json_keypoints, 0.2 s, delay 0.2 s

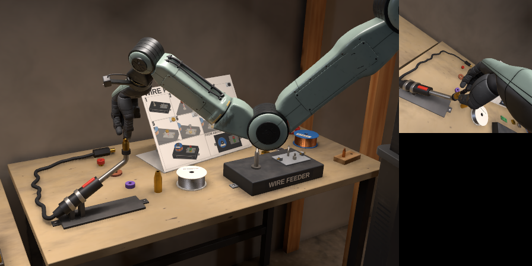R 396 594 239, -1 1 -100, 98 21 0, 17, tips 19 38 148, 31 74 150, 8 74 150, -13 48 80. Base. Camera -801 703 675, 91 -24 -35, -25 -97 2
{"arm": {"points": [397.1, 592.2, 358.7, 378.1, 589.8, 238.7, 414.7, 597.6, 238.6], "thumb": [19.3, 37.7, 148.4], "index": [30.8, 73.9, 149.7], "middle": [8.3, 74.5, 149.7], "ring": [-13.3, 48.4, 79.5]}, "base": [0.0, 0.0, 0.000]}

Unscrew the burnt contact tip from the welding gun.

{"arm": {"points": [395.8, 594.1, 359.2, 379.1, 600.3, 239.0, 414.3, 588.5, 239.3], "thumb": [19.7, 37.3, 148.3], "index": [30.6, 74.7, 149.3], "middle": [8.5, 74.6, 149.7], "ring": [-13.4, 48.4, 79.6]}}
